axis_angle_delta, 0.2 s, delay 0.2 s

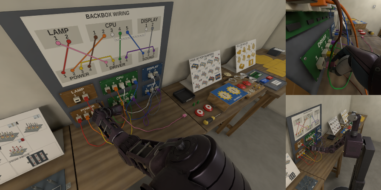R 596 -324 968, 62 -31 -72, -45 -89 0, 5, tips 7 28 104, 13 53 106, 6 38 53, -8 36 47, -18 35 43. Base. Head -47 43. Camera 108 -63 1578, 49 -54 -68, -74 -68 0

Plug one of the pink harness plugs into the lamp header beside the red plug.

position: -1.1 0.0 0.2; rotation: -0.30 0.20 0.93 3.3; gripper: 0.0; thumb: 0.7 1.3 -0.3; index: 0.2 -1.4 -0.4; middle: 0.0 0.0 -0.1; ring: 0.0 0.0 0.0; little: 0.0 0.0 0.0
base: 0.0 0.0 0.0
head: -0.2 0.0
